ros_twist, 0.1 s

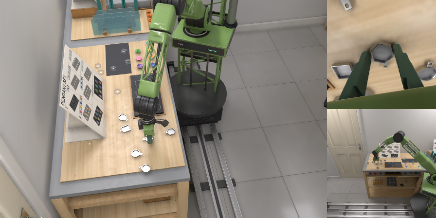R 959 27 17, 0 0 -100, 90 44 0, 43. Base. Camera 1859 461 1359, -61 -24 -75, -34 94 -3

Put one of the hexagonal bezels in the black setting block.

twist: {linear: {x: 0.000, y: 0.000, z: 0.000}, angular: {x: 0.00, y: 0.00, z: 0.00}}
gripper: {position: 0.032}
cmd_vel: {linear: {x: 0.000, y: 0.000}, angular: {z: 0.00}}
